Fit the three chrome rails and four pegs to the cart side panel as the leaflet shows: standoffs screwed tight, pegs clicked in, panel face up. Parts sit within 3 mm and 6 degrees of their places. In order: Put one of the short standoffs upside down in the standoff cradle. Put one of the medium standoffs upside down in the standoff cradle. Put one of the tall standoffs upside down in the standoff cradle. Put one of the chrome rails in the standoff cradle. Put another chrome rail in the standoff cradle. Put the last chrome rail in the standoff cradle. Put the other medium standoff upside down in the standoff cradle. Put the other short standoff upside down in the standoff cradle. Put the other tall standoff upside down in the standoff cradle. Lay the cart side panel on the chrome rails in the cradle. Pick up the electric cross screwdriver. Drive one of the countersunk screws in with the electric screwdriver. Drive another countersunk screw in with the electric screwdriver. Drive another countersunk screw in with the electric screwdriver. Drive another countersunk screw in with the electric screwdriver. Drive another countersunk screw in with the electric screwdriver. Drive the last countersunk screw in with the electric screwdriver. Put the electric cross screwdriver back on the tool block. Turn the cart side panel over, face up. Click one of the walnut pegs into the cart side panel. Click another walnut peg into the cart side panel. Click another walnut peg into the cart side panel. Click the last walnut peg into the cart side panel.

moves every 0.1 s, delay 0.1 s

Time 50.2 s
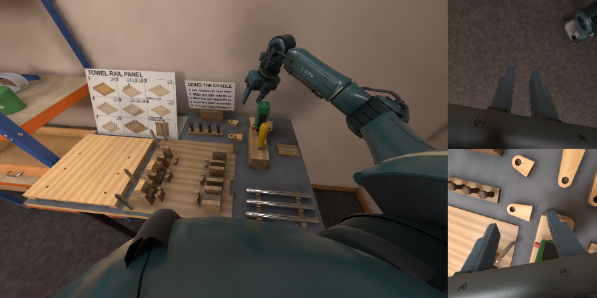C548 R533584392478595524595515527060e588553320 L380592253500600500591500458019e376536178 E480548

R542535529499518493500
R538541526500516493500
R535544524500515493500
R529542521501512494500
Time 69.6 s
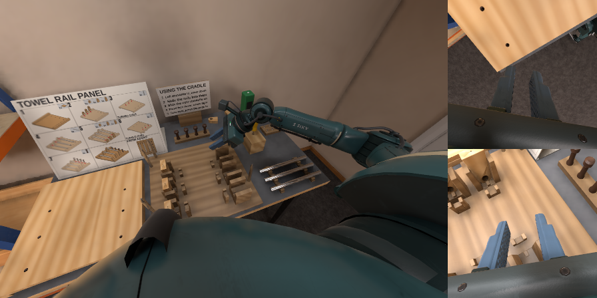C548 R496600346435576507496487599033e599566308 L380592253500600500591500458019e376536178 E480548

R567506498502492475500
R567506498501492475500
R567505498501492476500
R567504498500492477500
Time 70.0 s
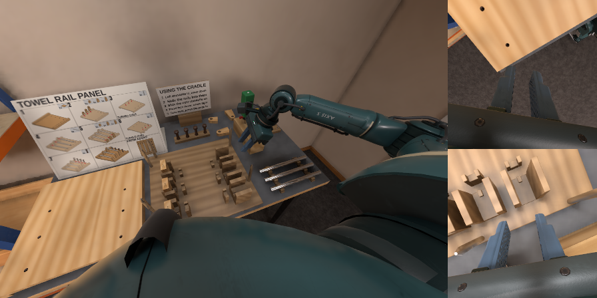C548 R524602345464593504481488597033e608556304 L380592253500600500591500458019e376536178 E480548

R567503498499493478500
R566503499499494480500
R560504499499494483500
R553506499499495486500
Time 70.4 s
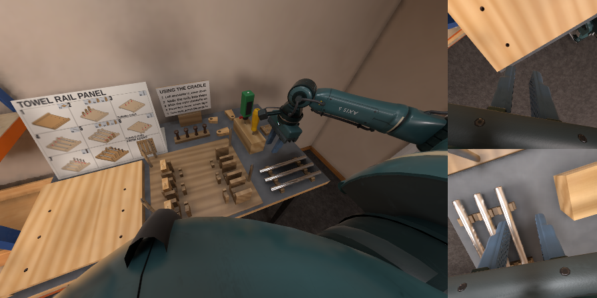C548 R551604344491600501470496595033e615549297 L380592253500600500591500458019e376536178 E480548

R538509499499497491500
R523512499
R510509499499499498500
R503503500
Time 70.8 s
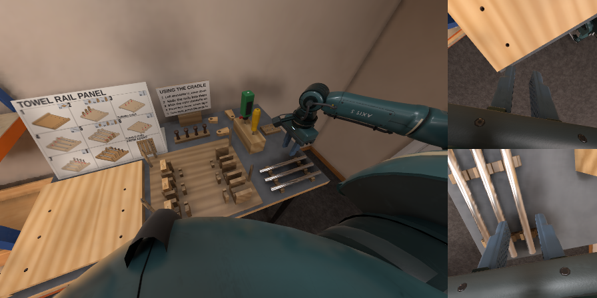C548 R563608344500600500467500594033e618547293 L380592253500600500591500458019e376536178 E480548

R500500500500500500500
hold
hold
R500515499
